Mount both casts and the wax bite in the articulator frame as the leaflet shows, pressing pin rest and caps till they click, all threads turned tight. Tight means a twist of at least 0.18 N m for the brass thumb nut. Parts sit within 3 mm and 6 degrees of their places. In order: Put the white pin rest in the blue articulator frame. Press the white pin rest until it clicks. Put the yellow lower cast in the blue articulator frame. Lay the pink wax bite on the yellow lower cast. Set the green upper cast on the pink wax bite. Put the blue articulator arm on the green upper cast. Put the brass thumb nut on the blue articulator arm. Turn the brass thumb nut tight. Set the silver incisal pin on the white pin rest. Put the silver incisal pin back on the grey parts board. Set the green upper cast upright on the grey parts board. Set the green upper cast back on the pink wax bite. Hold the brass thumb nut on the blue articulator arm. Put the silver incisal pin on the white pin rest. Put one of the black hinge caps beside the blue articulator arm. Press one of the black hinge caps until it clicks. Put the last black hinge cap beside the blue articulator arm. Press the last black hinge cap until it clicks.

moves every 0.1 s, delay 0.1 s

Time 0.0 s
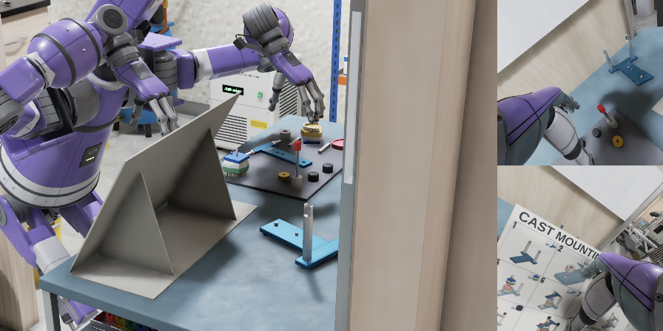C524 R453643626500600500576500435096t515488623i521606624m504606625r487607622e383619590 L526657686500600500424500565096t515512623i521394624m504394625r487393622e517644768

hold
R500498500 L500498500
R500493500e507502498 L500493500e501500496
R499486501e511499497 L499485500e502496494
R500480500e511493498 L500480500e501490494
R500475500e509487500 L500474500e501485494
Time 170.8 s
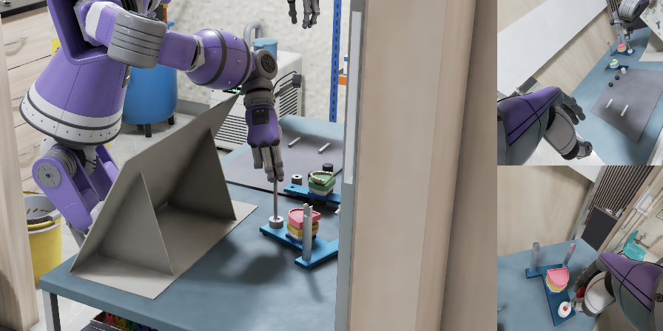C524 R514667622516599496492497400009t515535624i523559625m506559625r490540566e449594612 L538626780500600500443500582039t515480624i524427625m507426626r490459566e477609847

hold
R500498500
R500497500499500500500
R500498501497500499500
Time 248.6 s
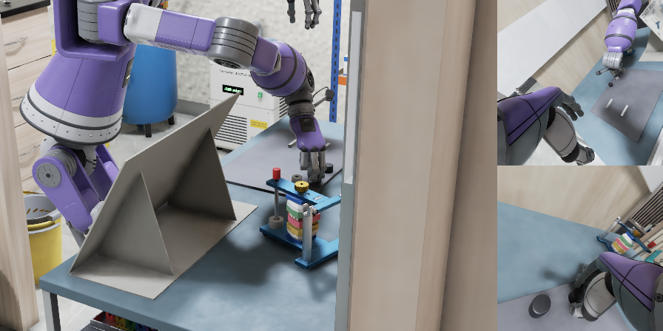C524 R538693679500600499519500402022t515527624i524565625m507565625r490541566e492607655 L538626780500600500443500582058t514490624i523417626m506417625r490460566e475602848

Rt503527490i498487496m499487494
Rt502520493i498489496m500491496r500500497
R500494500t502516495i498489497m500492497r500500497
R500482500t501512497i498492498m500494498e499486496
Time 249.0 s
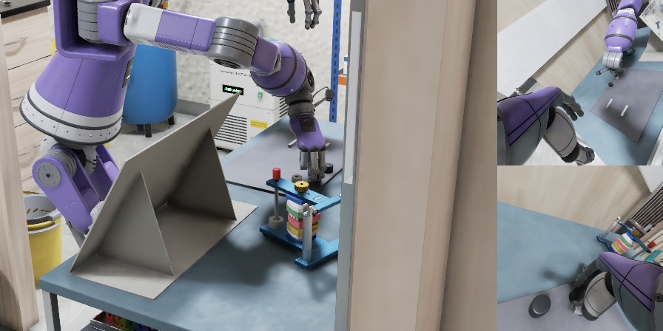C524 R538693679500600499519500402018t515531624i524564625m506562624r490541563e492607655 L538626780500600500443500582058t514490624i523417626m506417625r490460566e475602848

R500467500t501509498i499494499m500495499r500500497e498476493
R500457500t500506499i499495499m500497500r500500497e497471492
R500450499t500505499i500496499m500498500e494468489
R501447495500500500500t501505499i500497499r500501498e492469488
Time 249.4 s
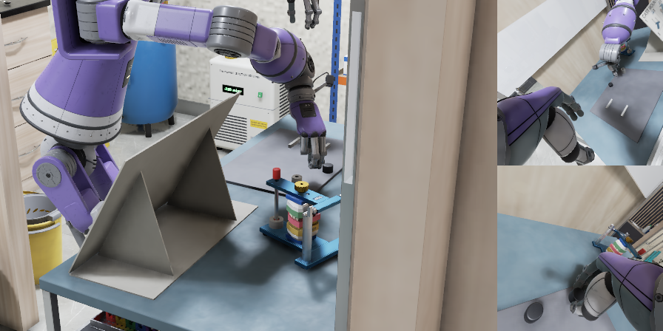C524 R539679679500600500519500402019t515529624i524564625m506562625r490541559e491596652 L538626780500600500443500582058t514490624i523417626m506417625r490460566e475602848

R502450486t501504499m500499499e489471484
R503458473500499501500t501503499i499498499r500501500e485476478
R505470462t500502500r500500502e482483474
R506480454500499500500m500500501e480489472
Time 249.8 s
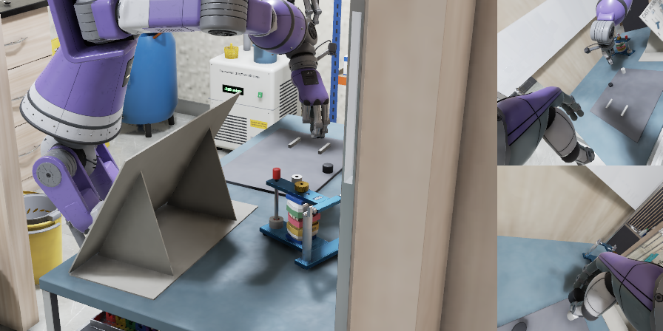C524 R539662673500600500520500402020t515528624i524564625m506563625r490542558e487588646 L538626780500600500443500582058t514490624i523417626m506417625r490460566e475602848

R507490449500498500500t500504499m500499500r500499502e479496471
R507496447e479499473
R507499446500498500500r500500501e480500476
R507499447t501503499i500498500
